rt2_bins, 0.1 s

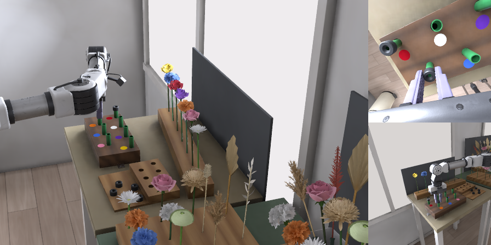R 622 460 92, -2 2 -100, 2 -100 -2, 21. Camera 679 -1294 927, 13 88 -45, 99 -14 1

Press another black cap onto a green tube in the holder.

0 128 128 128 128 128 128 180
